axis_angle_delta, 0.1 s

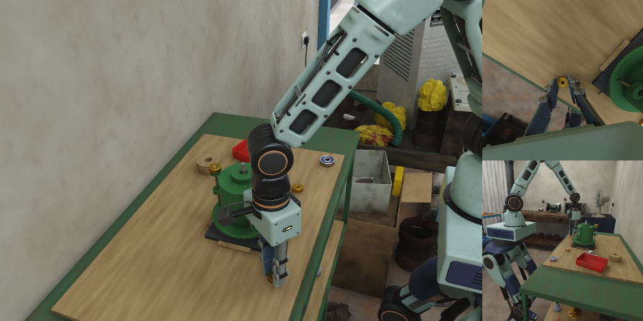R 388 230 45, 0 0 -100, 78 -63 0, 24. Base. Camera 203 735 683, 35 -75 -57, -92 -37 -7

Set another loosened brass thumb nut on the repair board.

position: 0.0 0.0 -0.6; rotation: -0.80 0.53 0.28 0.2; gripper: 1.3
base: 0.0 0.0 0.0
